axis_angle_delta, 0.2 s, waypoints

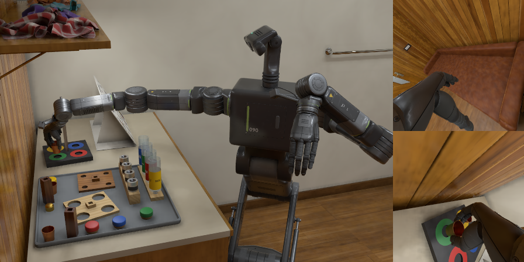R 199 -899 899, -16 6 -99, -29 -96 -1, 30, tips 15 23 124, 24 68 125, 6 68 124, -10 43 56, -22 42 51. L 498 148 1135, 0 0 -100, -100 0 0, 96, tips 15 12 123, 21 -106 124, 4 -106 125, -13 -107 122, -28 -104 102. Base. Camera 1610 197 1665, -88 -28 -38, -31 95 1

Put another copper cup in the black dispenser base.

right position: -0.4 -0.2 -0.5; rotation: -0.97 0.26 0.00 0.2; gripper: 1.5; thumb: 0.1 1.5 -0.3; index: -0.1 -0.8 -0.2; middle: 0.0 -0.6 -0.2; ring: 0.0 0.0 0.0; little: 0.1 -0.1 0.1
left position: 0.0 0.0 0.0
base: 0.0 0.0 0.0
